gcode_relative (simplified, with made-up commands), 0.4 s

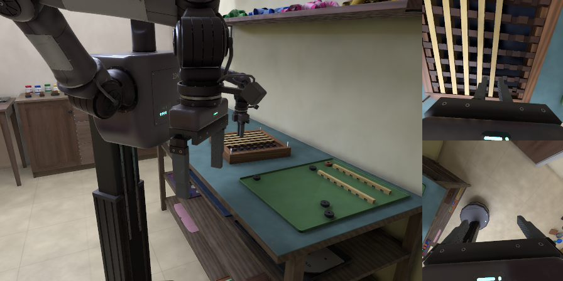R 433 -358 389, 0 0 -100, 0 -100 0, 110. L 127 668 107, 0 0 -100, 69 -72 0, 23. Base. Camera 642 -752 608, -41 85 -34, 90 44 0

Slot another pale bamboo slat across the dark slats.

T1 G91 G1 X-4.8 Y-0.1 Z1.6 A0.0 B-0.2 C0.0 S110.0
T2 G91 G1 X-3.9 Y0.0 Z0.8 A0.0 B-0.2 C0.0 S23.2
M100 (base) 27.8 1.6 -1.6
